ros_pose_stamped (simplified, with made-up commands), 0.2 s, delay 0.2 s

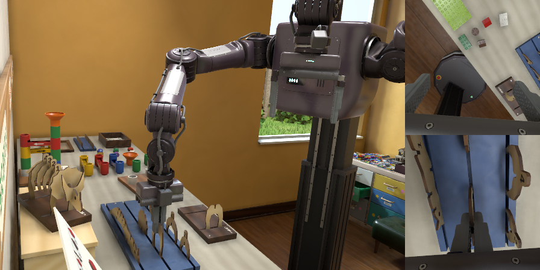R 559 -140 79, 0 0 -100, -94 33 0, 4. L 442 159 413, 0 0 -100, 50 -87 0, 110. Camera 1110 506 512, -71 -67 -21, -69 72 7
right_pose: {position: {x: 0.5588, y: -0.1397, z: 0.0795}, orientation: {x: 0.579, y: -0.815, z: 0.000, w: 0.001}}
right_gripper: {position: 0.0038}
left_pose: {position: {x: 0.4417, y: 0.1589, z: 0.4135}, orientation: {x: -0.966, y: -0.257, z: 0.002, w: 0.002}}
left_gripper: {position: 0.1100}

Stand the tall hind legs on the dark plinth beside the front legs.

right_pose: {position: {x: 0.5574, y: -0.1402, z: 0.1156}, orientation: {x: 0.597, y: -0.802, z: 0.000, w: 0.001}}
right_gripper: {position: 0.0000}
left_pose: {position: {x: 0.4420, y: 0.1588, z: 0.4134}, orientation: {x: -0.966, y: -0.257, z: 0.002, w: 0.002}}
